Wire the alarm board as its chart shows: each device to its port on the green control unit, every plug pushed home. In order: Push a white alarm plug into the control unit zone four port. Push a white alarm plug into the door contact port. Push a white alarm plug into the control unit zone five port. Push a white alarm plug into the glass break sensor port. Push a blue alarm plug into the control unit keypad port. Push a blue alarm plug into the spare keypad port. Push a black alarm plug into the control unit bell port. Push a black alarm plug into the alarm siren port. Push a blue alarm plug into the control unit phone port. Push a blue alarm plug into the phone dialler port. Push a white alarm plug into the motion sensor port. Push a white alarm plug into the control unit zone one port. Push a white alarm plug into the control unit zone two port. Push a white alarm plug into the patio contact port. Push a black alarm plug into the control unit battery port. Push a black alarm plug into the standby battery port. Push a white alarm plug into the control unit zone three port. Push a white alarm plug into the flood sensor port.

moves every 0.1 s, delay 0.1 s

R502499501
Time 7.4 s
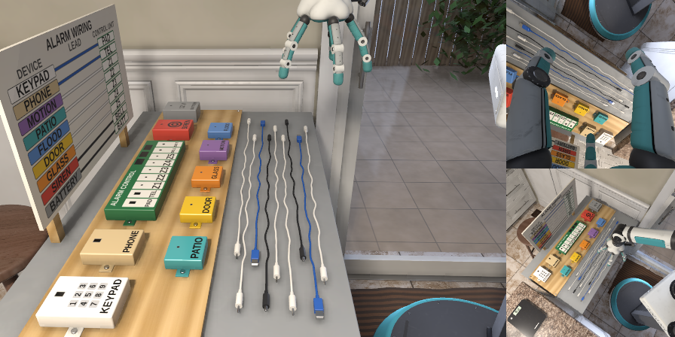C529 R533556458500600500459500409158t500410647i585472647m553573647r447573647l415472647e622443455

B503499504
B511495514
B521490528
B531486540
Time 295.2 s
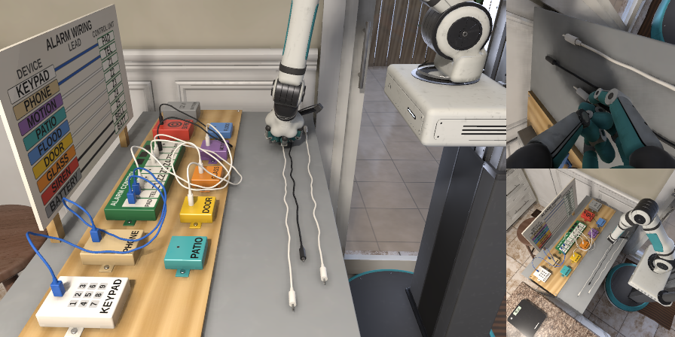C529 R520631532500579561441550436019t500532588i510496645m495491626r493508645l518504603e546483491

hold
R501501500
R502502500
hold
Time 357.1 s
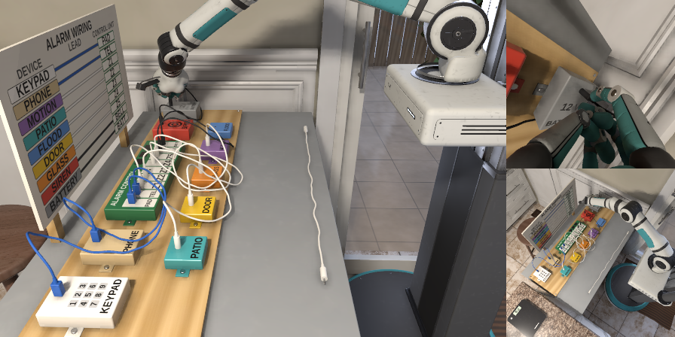C529 R431610572478574563539447576022t500532587i515494645m494491626r490512645l518504603e530512508

hold
hold
Ri499501500
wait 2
R505491490499499499500
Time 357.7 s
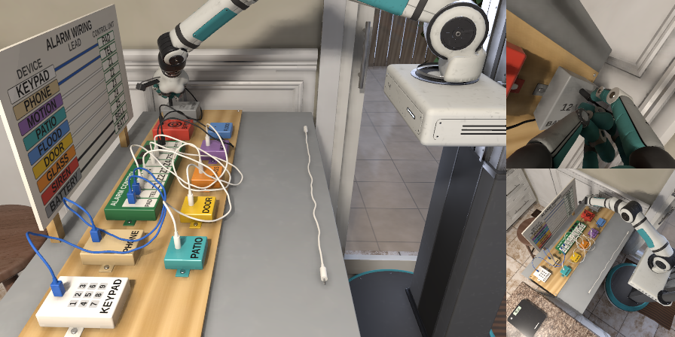C529 R431610572478574563539447576022t500532588i514495647m494491626r491511646l518504603e530512508

R510481479498498498500
R515466472495499500500
R519456468491501502500
R522452465488501502500
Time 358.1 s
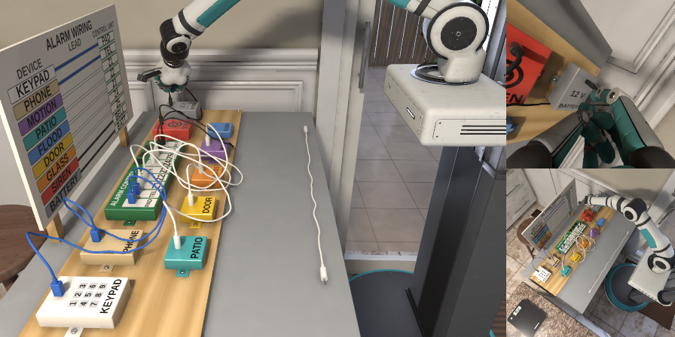C529 R437597561477579557538453580022t500532588i514495647m494491626r492511646l518504603e537496504

R524457462486501502500
R527469457485501501500
R530481451484501500500
R532490448482501499500
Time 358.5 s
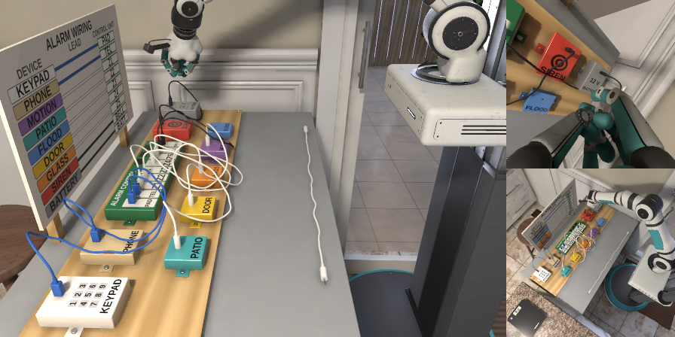C529 R447585544475587542539469587022t500532588i514495647m494491626r492511646l518504603e548482499

R533496448481501498500
R533499448480501498500
R533499448480501499500
R533499448480502499500
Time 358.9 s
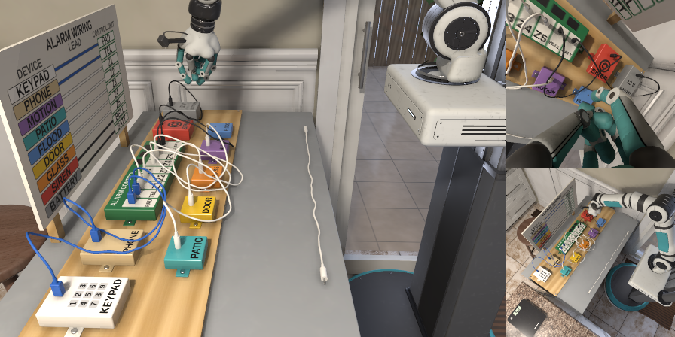C529 R463583518477596514541496591022t500532587i514495647m494491626r492511646l518504603e563469494

R533499448479503500500
R533499447479503500500
R533499448480503500500
R533500448480503500500
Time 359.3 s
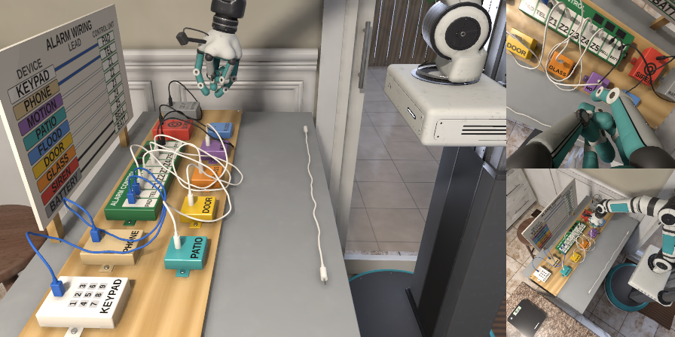C529 R475583497477597490544520588022t500532588i514495647m494491626r492511646l518504603e571464491

R533500448480504500500
R533500447481504501500
R533500447482503501500
R533500448483503500500
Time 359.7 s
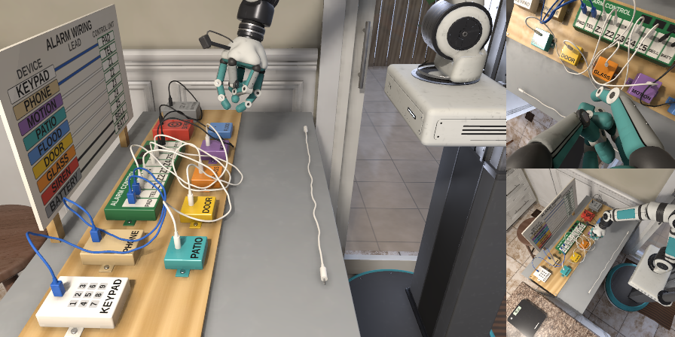C529 R490583473474590466548543576022t500532587i514495647m494491626r492511646l518504603e581460488

R533499448484503500500
R533499447486502500500
R533500447487501500500
R532503448488499499500
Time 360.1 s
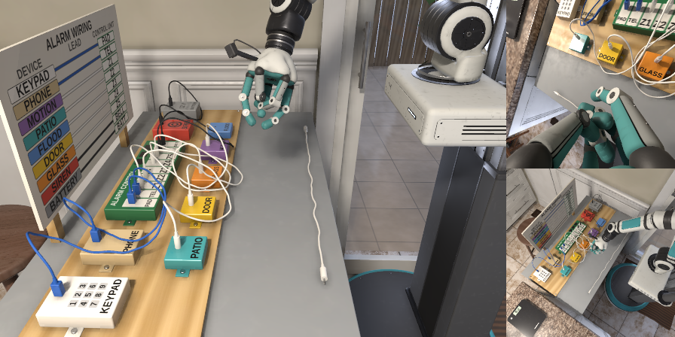C529 R506583446473580447551559562022t500532588i514495647m494491626r492511646l518504603e591457484

R532507449490498498500
R529517451492498495500
R527529455493499492500
R523541461496500491500
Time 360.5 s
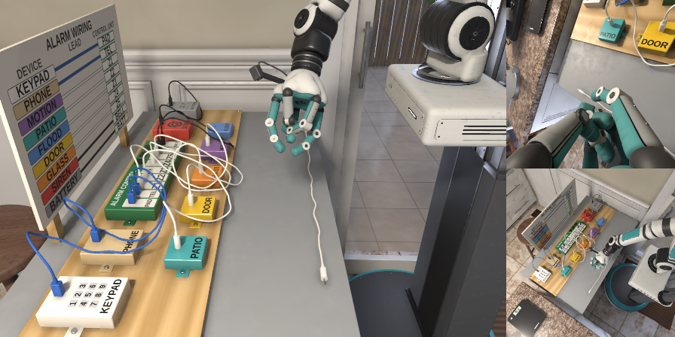C529 R519591424479575437555562556022t500532587i514495647m494491626r492511646l518504603e586459479

R520548467498500490500
R519550469500500490500
R517549471501499492500
R515541476502498494500
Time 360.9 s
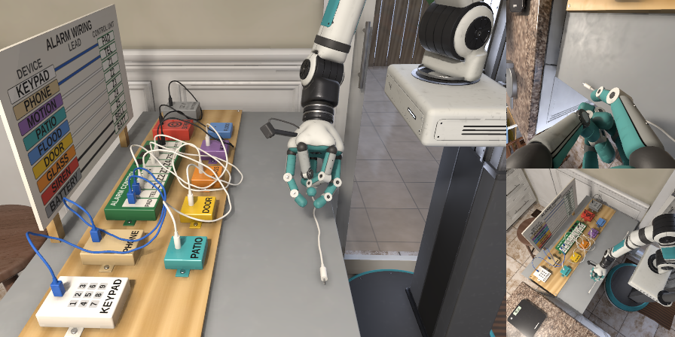C529 R526610411489577437562555556022t500532588i514495647m494491626r492511646l518504603e571466469

R512531483502497496500
R508518490501498498500
R504507496500499499500
hold
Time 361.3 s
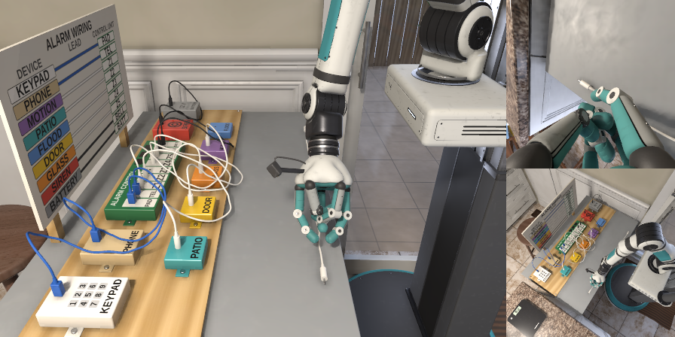C529 R531622404496579439563550560022t500532588i514495647m494491626r492511646l518504603e561475458

R501500501
hold
hold
R500502498
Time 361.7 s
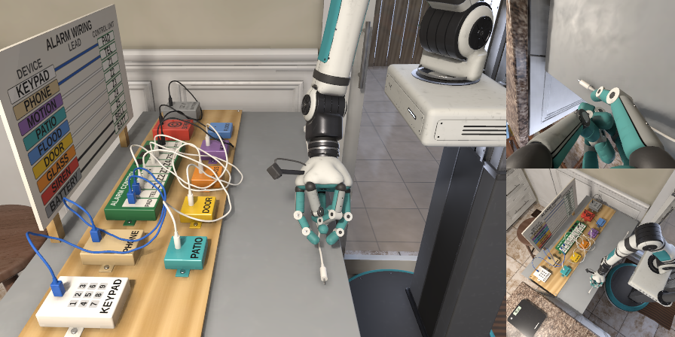C529 R531622404496579439563550560022t500532587i514495647m494491626r492511646l518504603e560475458

R499506495
R499510491
R499511489
R499510491
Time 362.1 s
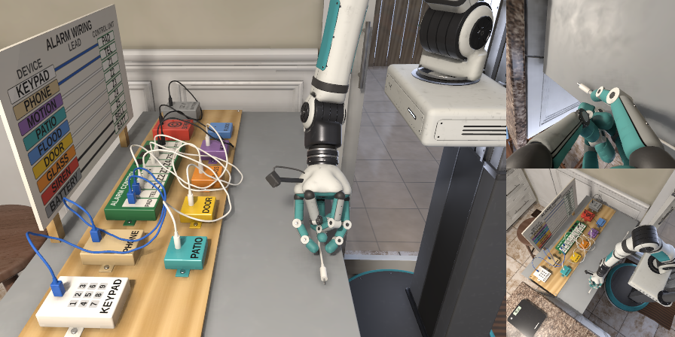C529 R530626400496579439563550560022t500532588i514495647m494491626r492511646l518504603e558479454

R499507494
R501506496
R501506497
R502506499
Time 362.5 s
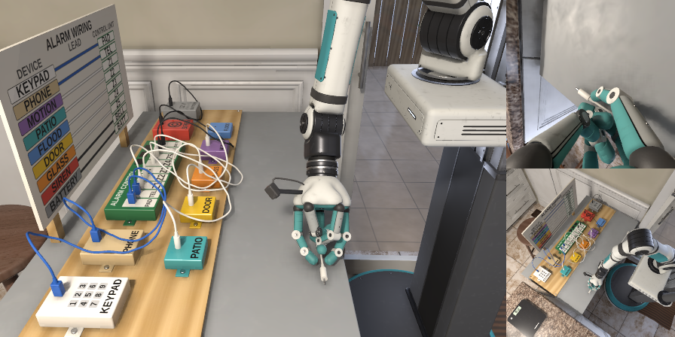C529 R530629398496579439563550560022t500532587i514495647m494491626r492511646l518504603e556481452

R503504500
R503502501r500501501
Ri502503501
Ri503505501r499505503
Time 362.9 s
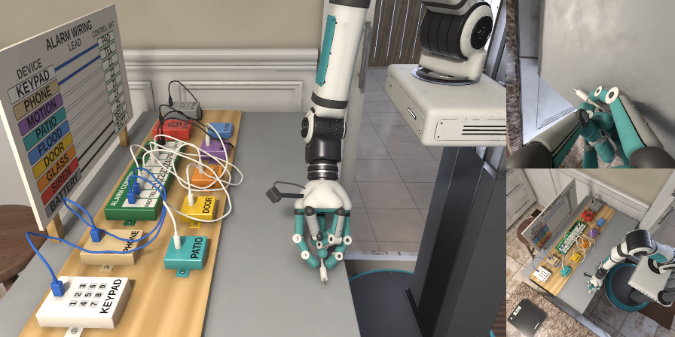C529 R530631397496579438563550559021t500532588i512494646m494491626r492509646l518504603e555483451

Ri504507502r499507504
Ri492509497r507494498
Ri485508489r511487489
Ri487506491
Ri494504494r508493492
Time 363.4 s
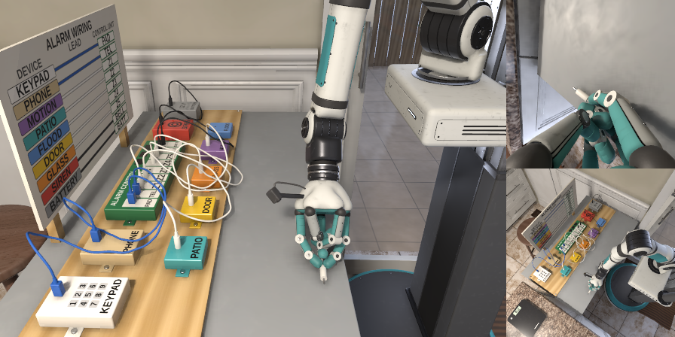C529 R530631397496579439563550560017t500532587i507497644m494491626r494505644l518504603e555483450

Ri495505496r508495495
Rr508496496
hold
hold
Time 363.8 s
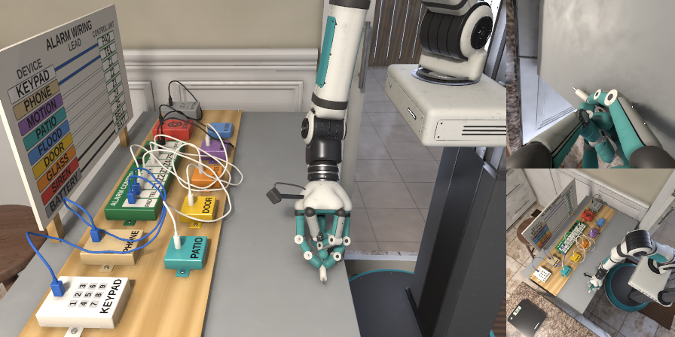C529 R530631397496579438563550560017t500532588i508497644m494491626r495505644l518504603e555483450

hold
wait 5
Ri485505489r510488489
hold
R500499501
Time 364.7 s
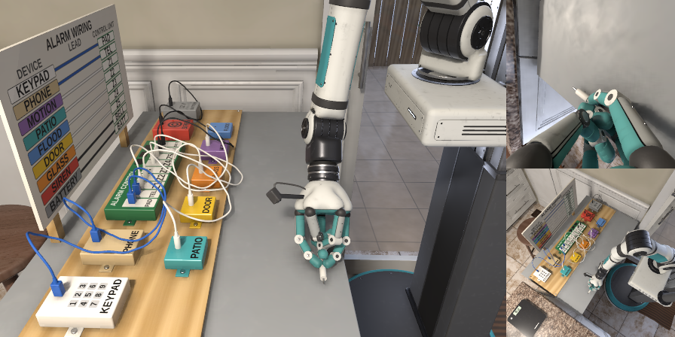C529 R530631397496579439563550560017t500532588i508497644m494491626r495505644l518504603e555483450

Ri487507490r511491490
R501499501
Rr511492491
Ri488508491
